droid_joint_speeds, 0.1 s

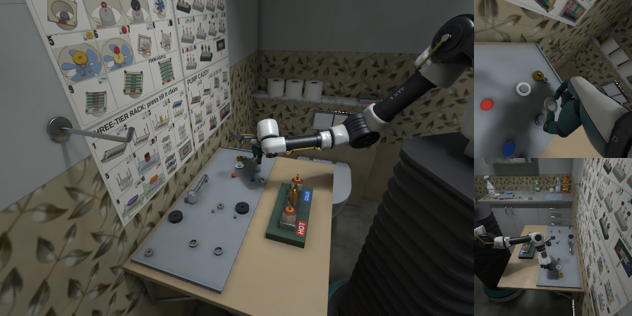R joints 11 27 73 -11 -82 87, 404 -543 50, 0 -1 -100, -1 -100 1, 18, tips 17 24 106, 17 69 108, 6 45 64, -10 41 58, -21 41 52. Torso joints 412. Base. Camera 623 308 638, -13 -83 -55, -98 18 -3

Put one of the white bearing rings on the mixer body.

[-0.61, 0.01, 1.11, 0.09, 0.03, -0.67, 0.97, 0.000, 0.000, 0.000, 0.000, 0.000, 0.000, 0.000, 0.000, 0.000, 0.000, 0.000, 0.000, 0.000, 0.000, 0.000, 0.000, 0.000, 0.000, 0.00]
